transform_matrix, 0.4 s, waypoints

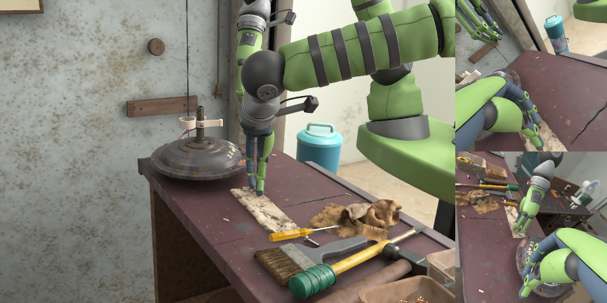R 571 -151 138, -6 -6 -100, 70 71 -8, 15, tips 15 26 146, 23 56 144, 6 56 144. L 668 57 34, 3 8 -100, 34 94 8, 18, tips 15 -24 146, 24 -57 144, 6 -58 144. Camera 1099 760 430, -43 -82 -37, -89 45 2
right matrix: -0.708 0.704 -0.061 0.571 0.706 0.706 -0.059 -0.151 0.002 -0.085 -0.996 0.138; gripper: 0.015; thumb: 0.015 0.026 0.146; index: 0.023 0.056 0.144; middle: 0.006 0.056 0.144
left matrix: -0.942 0.335 0.026 0.668 0.336 0.938 0.080 0.057 0.003 0.084 -0.996 0.034; gripper: 0.018; thumb: 0.015 -0.024 0.146; index: 0.024 -0.057 0.144; middle: 0.006 -0.058 0.144

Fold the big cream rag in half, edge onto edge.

right thumb: 0.015 0.026 0.147; middle: 0.007 0.056 0.144
left matrix: -0.942 0.335 0.025 0.667 0.336 0.938 0.080 0.058 0.003 0.084 -0.996 0.024; gripper: 0.021; thumb: 0.015 -0.023 0.147; index: 0.024 -0.058 0.144
